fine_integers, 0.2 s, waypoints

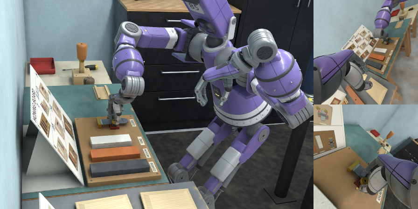R 507 -65 59, 0 0 -100, -3 -100 0, 23, tips 15 27 125, 24 64 125, 6 65 125, -10 42 58. L 422 382 340, 0 0 -100, -65 76 0, 30, tips 15 -24 124, 21 -69 126, 4 -69 125, -12 -70 122. Base. Camera 1142 1139 834, -51 -73 -45, -85 53 9
50740,-6510,5898,31394,-517,16,2288,1451,2672,12451,2382,6403,12533,642,6518,12531,-985,4238,5770,42154,38202,34024,-10854,29477,-16,3013,1491,-2394,12434,2094,-6886,12565,409,-6929,12534,-1240,-6955,12165,0,0,0

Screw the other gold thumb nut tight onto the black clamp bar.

50741,-6509,5898,30620,6961,22,3169,1451,2172,12451,2382,7103,12533,642,7018,12531,-985,4138,6070,42117,38188,34046,-10853,29473,-14,3023,1504,-2384,12433,2093,-6896,12567,409,-6935,12538,-1243,-6960,12168,-11,22,3
